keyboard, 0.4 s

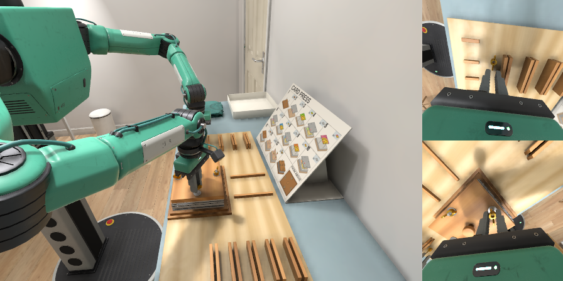R -77 450 496, 0 100 0, -46 0 -89, 16. L -86 500 874, 0 100 1, 100 0 -3, 12. Base. Camera 1360, -4 51 86, 100 7 0

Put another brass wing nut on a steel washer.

R> f3 s1 x7
